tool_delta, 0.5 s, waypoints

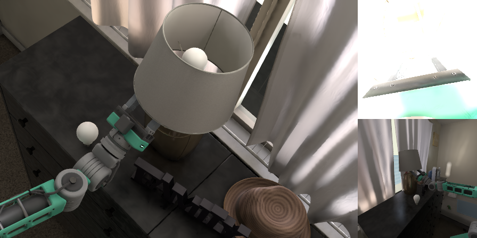R 114 973 613, 60 -49 64, -64 19 75, 67. Camera 1271, 14 87 48, 99 -16 0

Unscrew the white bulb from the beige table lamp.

R476476566518471492500
